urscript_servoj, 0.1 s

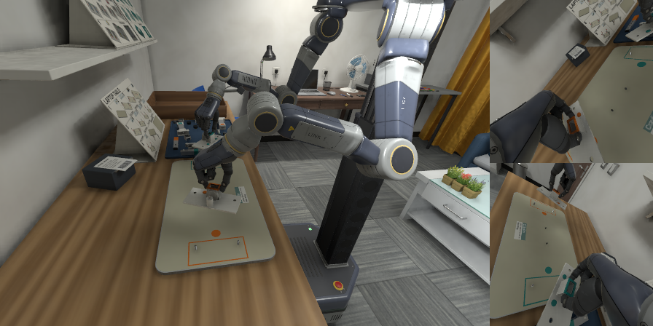R joints 8 27 -15 79 34 -80 -49, 529 -88 939, 0 -1 -100, 54 84 -1, 16, tips 15 24 124, 15 65 125, 6 45 63, -10 42 56, -22 42 51. L joints 63 32 -61 91 39 -70 -18, 521 281 956, 0 0 -100, -94 34 0, 17, tips 15 -23 124, 16 -64 125, 6 -46 62, -10 -43 56, -22 -42 51. Torso joints 709. Base. Camera 519 746 1298, -14 -85 -51, -99 13 5
servoj([0.1422, 0.4648, -0.2696, 1.3761, 0.5997, -1.3918, -0.8490]) # right
rq_move(212) # right
set_thumb([0.015, 0.024, 0.124]) # right
set_index([0.015, 0.065, 0.125]) # right
set_middle([0.006, 0.045, 0.063]) # right
set_ring([-0.010, 0.042, 0.056]) # right
set_little([-0.022, 0.042, 0.051]) # right
servoj([1.0947, 0.5528, -1.0643, 1.5805, 0.6871, -1.2196, -0.3145]) # left
rq_move(210) # left
set_thumb([0.015, -0.023, 0.124]) # left
set_index([0.016, -0.064, 0.125]) # left
set_middle([0.006, -0.046, 0.062]) # left
set_ring([-0.010, -0.043, 0.056]) # left
set_little([-0.022, -0.042, 0.051]) # left
set_torso([0.709])
set_base([0.000, 0.000, 0.0000])

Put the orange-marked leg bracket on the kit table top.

servoj([0.1477, 0.4663, -0.2660, 1.3701, 0.6057, -1.3920, -0.8580]) # right
rq_move(252) # right
set_thumb([0.016, 0.040, 0.120]) # right
set_index([0.017, 0.050, 0.120]) # right
set_ring([-0.011, 0.042, 0.057]) # right
set_little([-0.021, 0.041, 0.052]) # right
servoj([1.0854, 0.5553, -1.0662, 1.5816, 0.6793, -1.2201, -0.3030]) # left
rq_move(249) # left
set_thumb([0.017, -0.040, 0.120]) # left
set_index([0.018, -0.047, 0.120]) # left
set_middle([0.006, -0.045, 0.063]) # left
set_ring([-0.010, -0.042, 0.056]) # left
set_little([-0.021, -0.042, 0.051]) # left
set_base([-0.015, 0.033, 0.0294])
